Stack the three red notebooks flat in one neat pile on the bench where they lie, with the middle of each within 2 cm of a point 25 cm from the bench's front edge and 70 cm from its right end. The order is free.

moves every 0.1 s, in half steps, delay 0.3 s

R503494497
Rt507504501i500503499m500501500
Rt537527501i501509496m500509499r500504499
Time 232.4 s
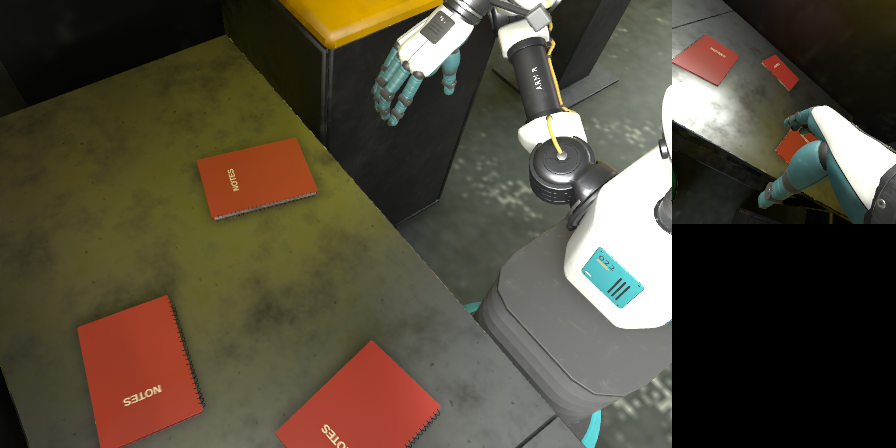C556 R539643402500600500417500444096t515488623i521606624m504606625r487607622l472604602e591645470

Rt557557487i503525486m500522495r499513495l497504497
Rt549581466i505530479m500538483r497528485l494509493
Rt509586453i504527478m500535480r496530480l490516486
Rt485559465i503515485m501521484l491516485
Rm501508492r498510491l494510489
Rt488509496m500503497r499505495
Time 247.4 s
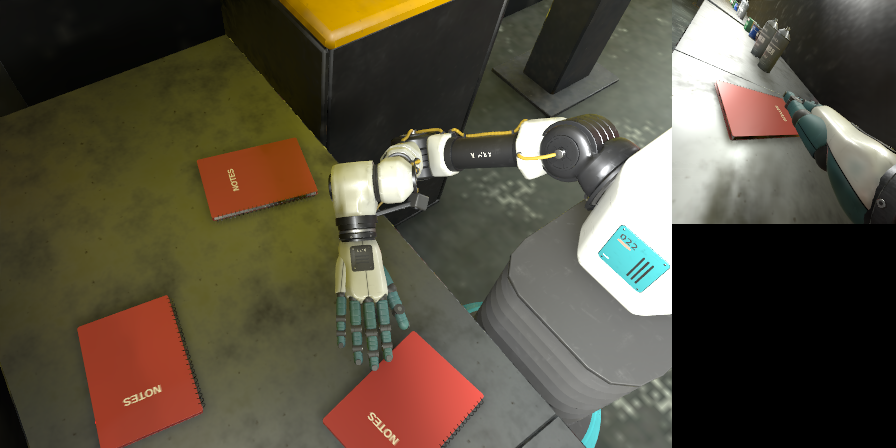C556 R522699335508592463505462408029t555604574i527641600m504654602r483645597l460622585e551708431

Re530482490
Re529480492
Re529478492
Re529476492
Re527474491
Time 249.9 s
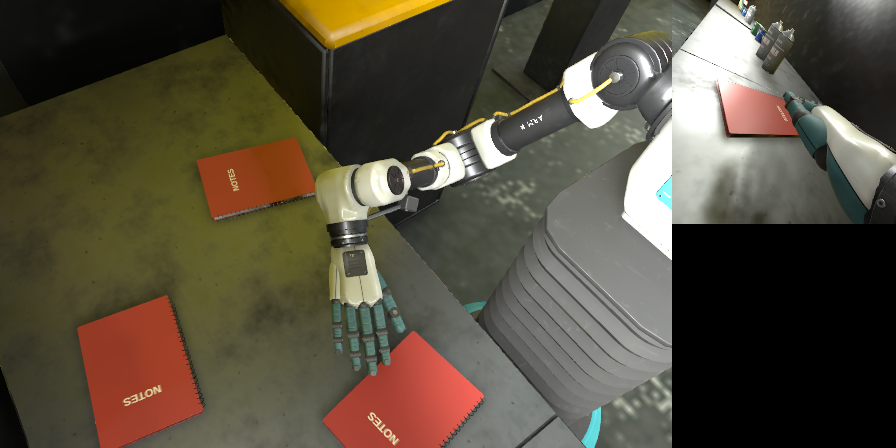C556 R520701333511593465512463408029t555604574i527642599m504654602r483645597l460622585e571691416

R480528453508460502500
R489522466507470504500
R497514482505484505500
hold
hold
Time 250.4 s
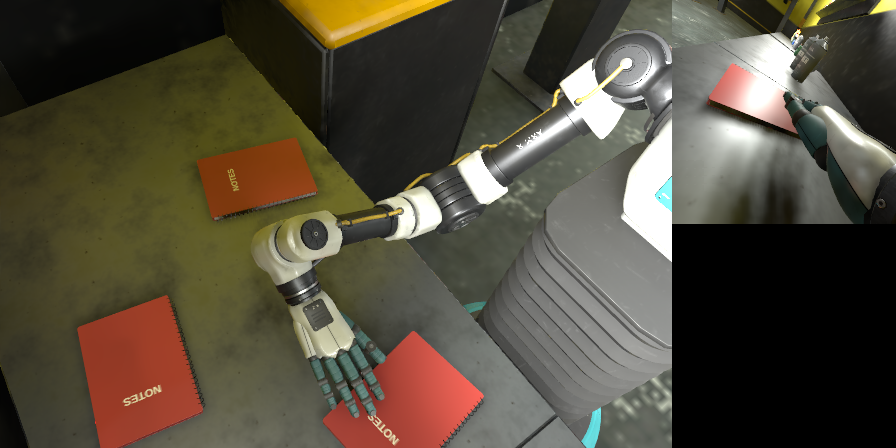C556 R512710321524594476547467418029t555604574i527642599m504654602r483645597l460622585e558683385

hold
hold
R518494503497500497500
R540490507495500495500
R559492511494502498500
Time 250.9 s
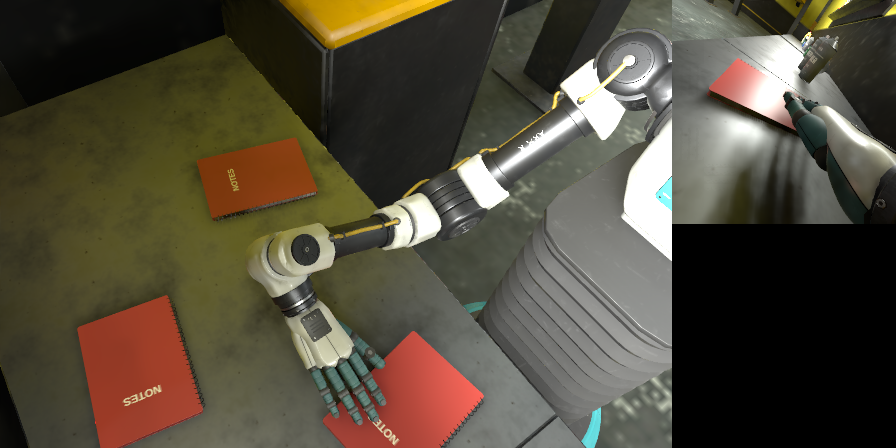C556 R511711320523595478551469420029t555604574i527642599m504654602r483645597l460622585e556680380

R572494510
R568500511501500502500
R553502511506498502500
R529502506506498502500
hold
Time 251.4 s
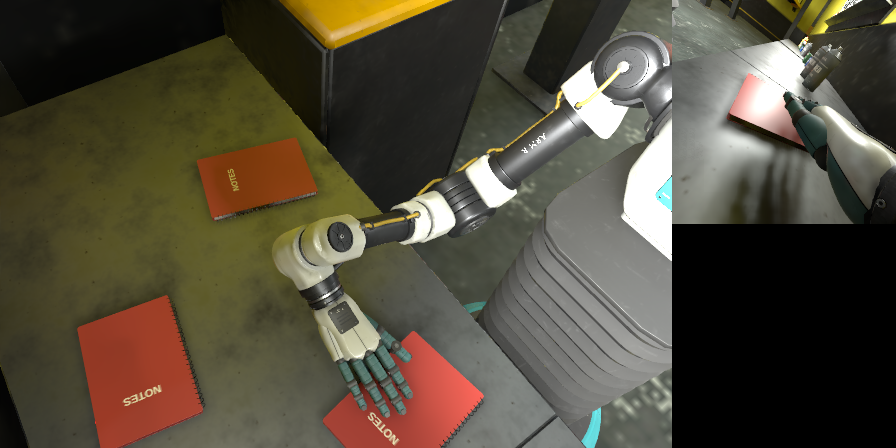C556 R523710322524594475550466420029t555604574i527642599m504654602r483645597l460622585e564688386

hold
hold
hold
R504508499i500503497
R504520499
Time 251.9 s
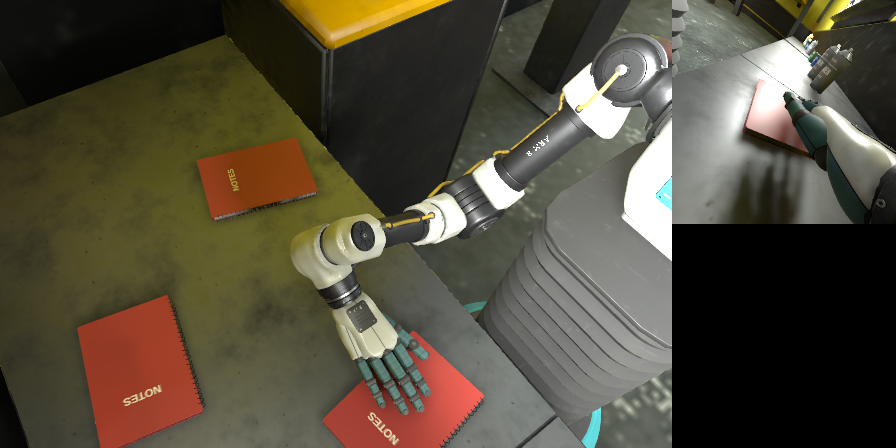C556 R528711323523595478551469420029t555604574i527642599m504654602r483645597l460622585e569692388

R504530499i500502497
R504532501
R504528501i500499501
R502520501
Rm500497503
Rm500496505r499496504l500500501
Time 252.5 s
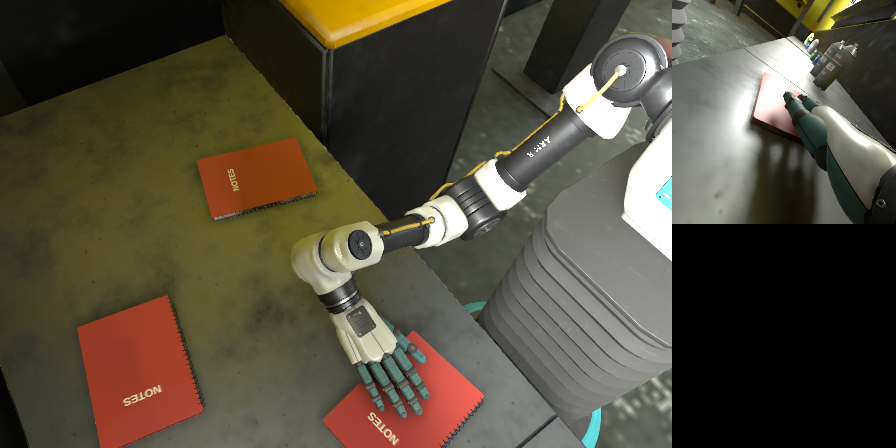C556 R528717323523595478551469420031t555604574i527644596m504654601r483645597l460622585e570693388

Rr499496505
Rm499496505l500498502
Rm499494507r499496505l500500501
R502508501i500497503r499494507l500499501
R501512502m499493508l500498502
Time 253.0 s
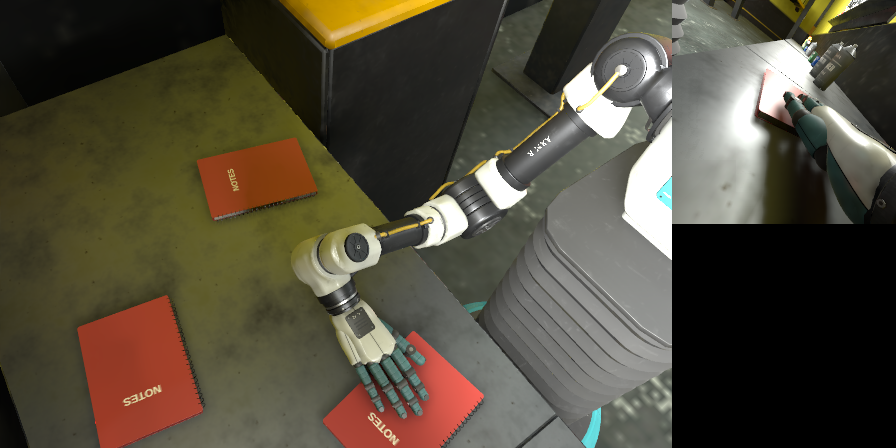C556 R528719323524594475551466421032t555604574i527645595m505657598r483648594l460624584e571693389

R495514511508502500500i500497503r499493508
R487514525510508501500i500497504m499492509l500498502
R470514546510514503500r499492509l500498503
R456514566510520501500i499496504m499491510
R446514580510524501500i499496504m499490511r499491510l500497503
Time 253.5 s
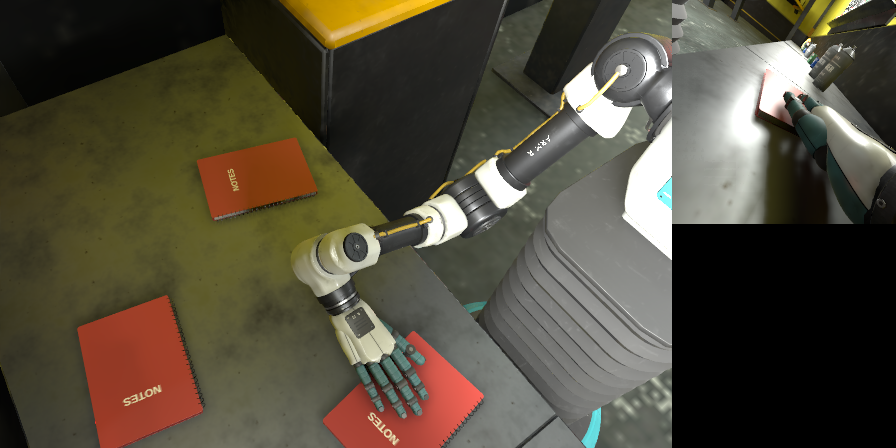C556 R528719323524594474551465421032t555604574i527645595m504656599r482647594l460624584e570693389

R442514585510526501500i499496505l500499502
R442516585510526501500i499496505m499490511r499490510l500498502
R442516585511526499500m499489511l500498503
R442516585513526499500r499490510
R440516587513528499500m498489511r499490510l500498502
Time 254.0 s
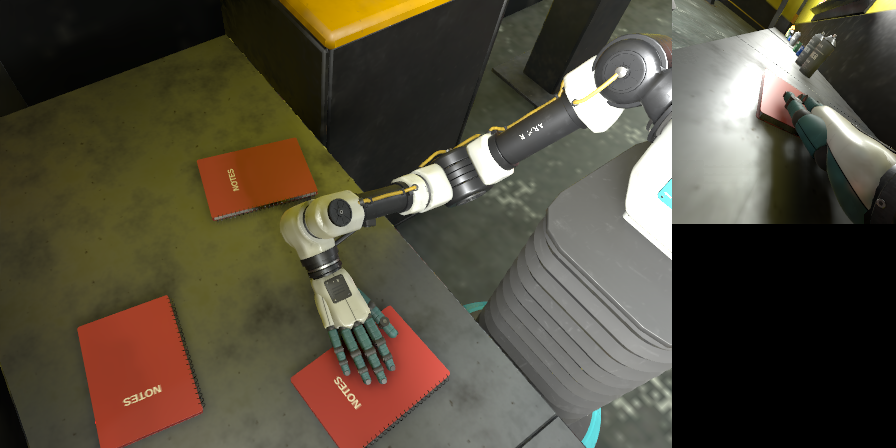C556 R517719338520593470538465414031t555604574i527644596m505655600r483647595l460623585e566690406

R440516587513528499500m498489511r499490510l501495504
R442516587513528498500l501495504
R448518579513526498500m498489511r499490510l500499500
R456520566512522495500l500500498
R470516546512516495500i499498502m497490510r498491509l499500498
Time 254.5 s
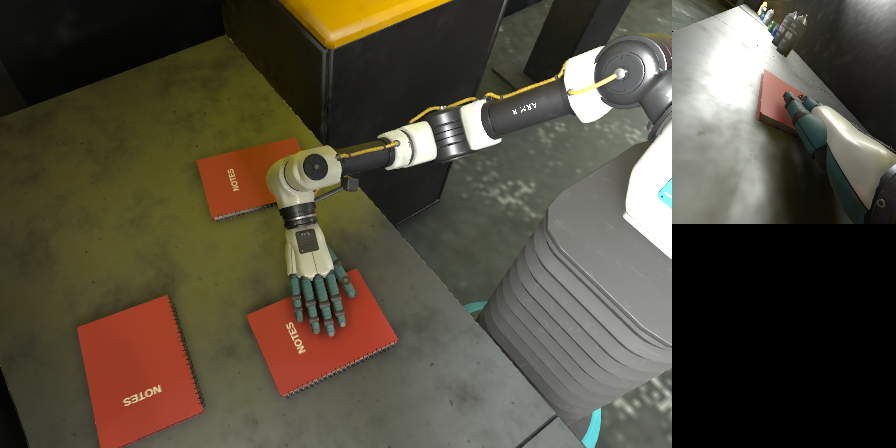C556 R502719358513593466519464409030t555604574i527643597m505654601r483645597l460622587e561682424

R484508527l499500498
R495494511i499499501l500500497
R500472506l500501496
R501458504i499501499m497492508r498493507l500501497
R502456501i500502498m498494506r499495505l500501500
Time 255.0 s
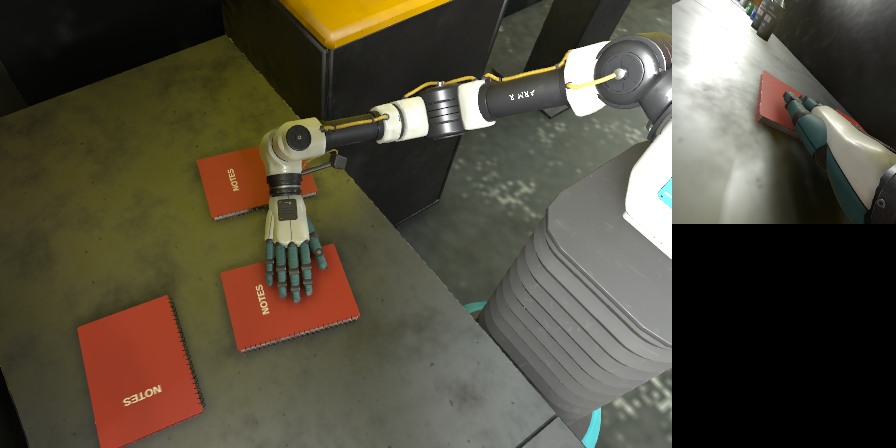C556 R492718371508593465506464407029t555604574i527642599m505653603r483644598l460621588e559676431

R503464497m500505496r501505495l500500502
R505478497m502507493r502507493l500500501
Rm502508491r501508492
Rl500501499
Rr500502498
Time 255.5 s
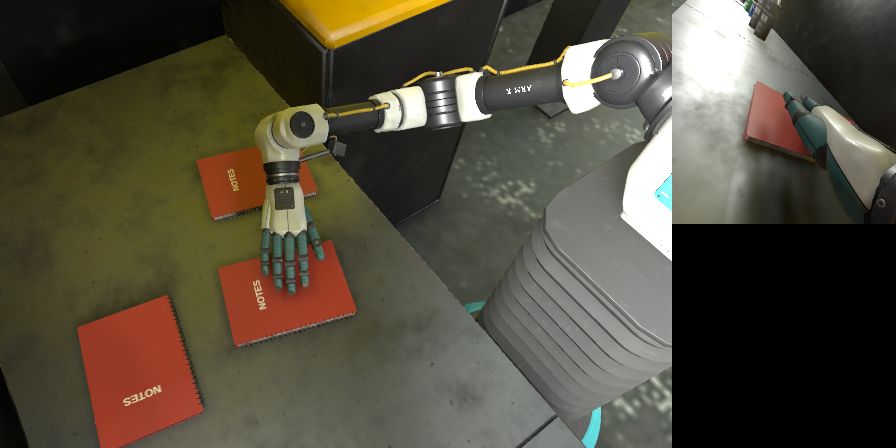C556 R492710372509595469504469405025t555604574i526643598m502645611r481637606l460622586e558673435

hold
hold
R502506501
R503516503
R505528505
R505536505
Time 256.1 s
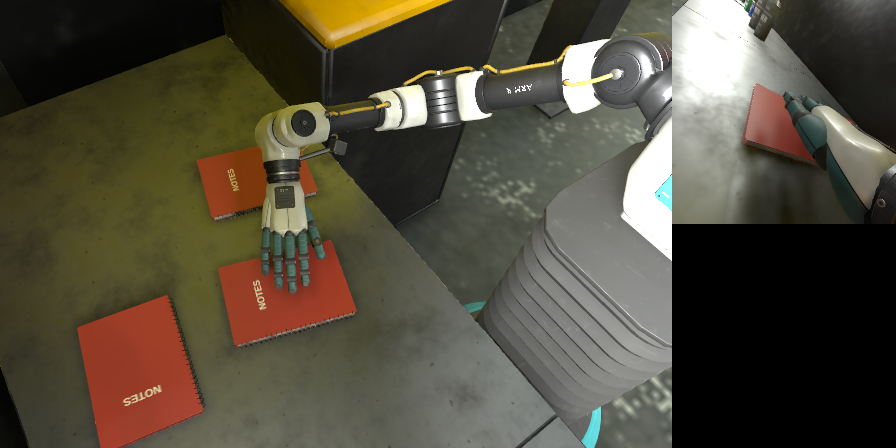C556 R492709372510595470504469405029t555604574i526643597m504653602r482645598l460623585e558673435

R505538504
R504532501
R503524497r500499500
R504520493m500499502r500498502
R504516487i501499501r500496504
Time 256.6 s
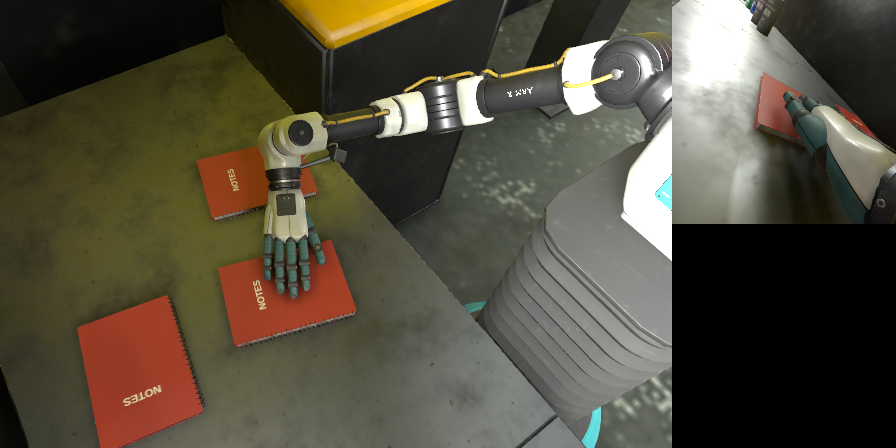C556 R492717373510595469504469405030t555604574i526643597m504654601r482646597l460623585e559675433

R504512485i501498502m500497504r500498503
R503506488i501497503m500496506r500497504l500498503
R504496493i500496504m500495506l500497503
R505474497i500497504m500495507r500495506l500496504
R505456497i500497504r500495506
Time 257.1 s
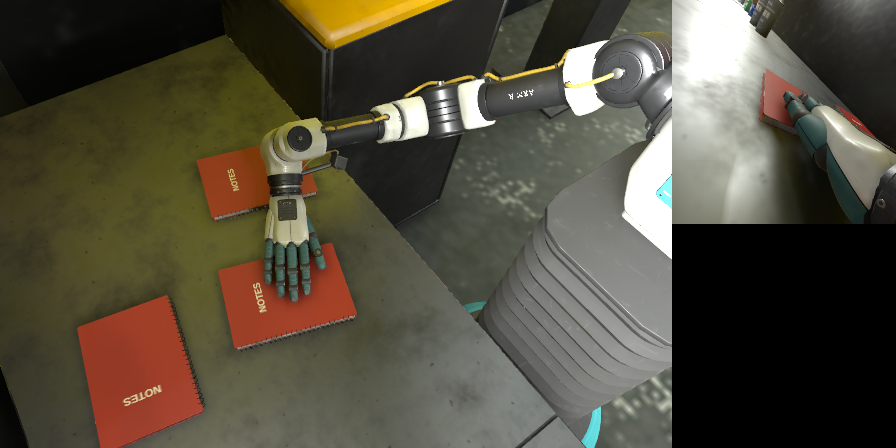C556 R492719371509594466504465406033t555604574i527646594m505657597r482648592l460625583e560676431

R503450497i500500501m500496505l499500500
R502454499i500501499m500499500r500501500l500501499
R502472501m500501498l500501499
Rr500501499l500501499
Rr500501498
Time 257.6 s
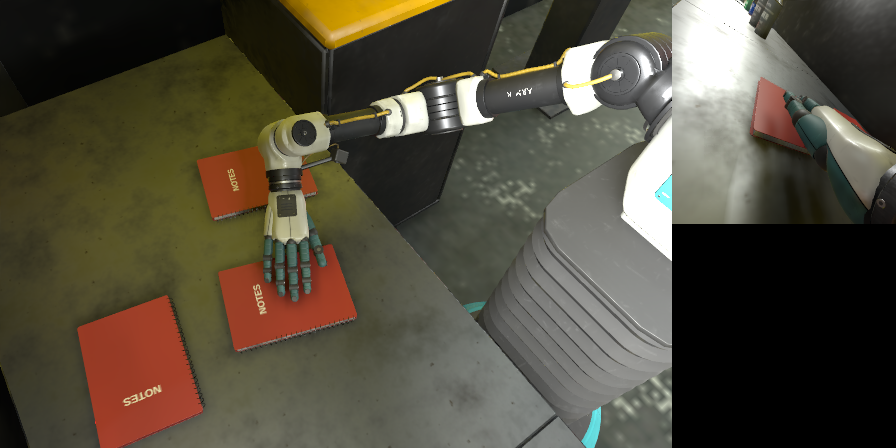C556 R492713370509595469504468405028t555604574i527642598m504652604r483643599l460621587e559674433

Rm500501499r500502497
Rr500502497
R498492499502504499500
R490482499507512496500
R479472500513526491500
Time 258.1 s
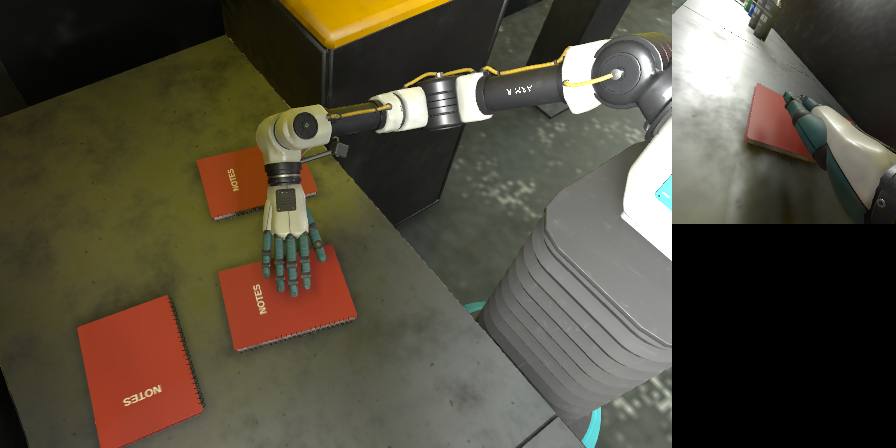C556 R492710370510595470504469405030t555604574i527643597m504653602r483644600l460623585e559673434

R466466501520542487500r499502497
R462466502525554486500
R466472501526560489500
R473482501525564493500
R479490500524568496500r500503496
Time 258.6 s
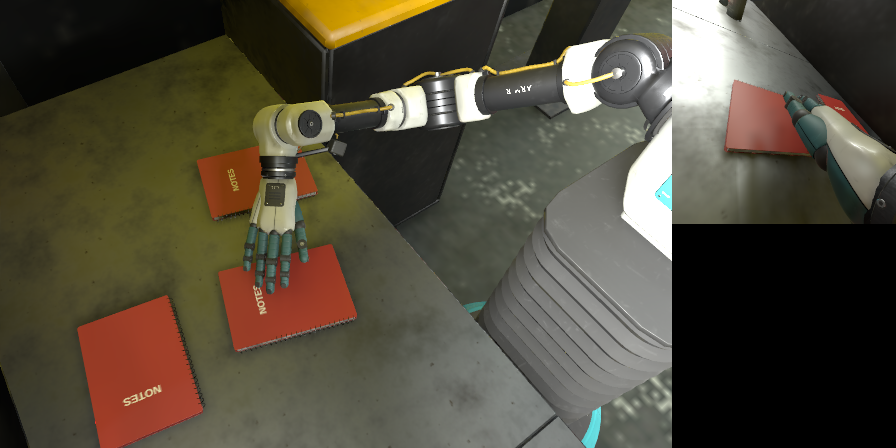C556 R487705371511597478480481404030t555604574i527643597m504654602r483642601l460623585e558673434

R487496502520568502500
R494498507517568505500
R501498513514568508500
R506498516509570511500
R510498522506570514500
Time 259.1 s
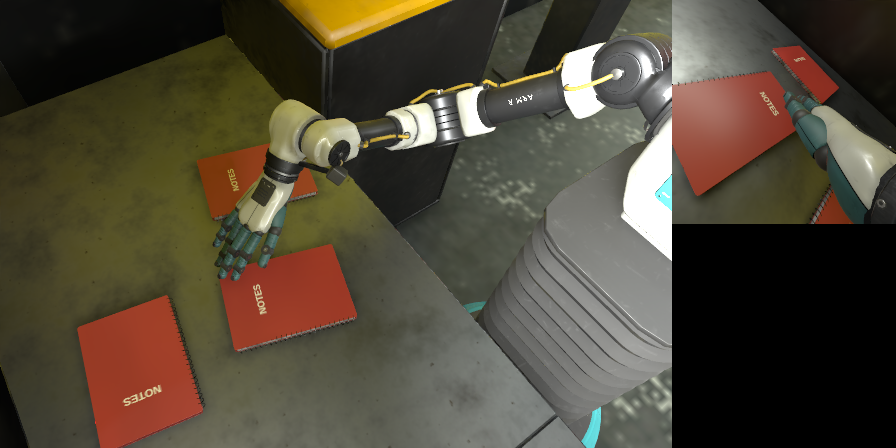C556 R480702372507599492429500430030t555604574i527643597m504654602r482642601l460623585e560678428

R515500527502570513500
R518502532501570513500
R519504537500570515500
R518508540498570514500
R516512544496570513500
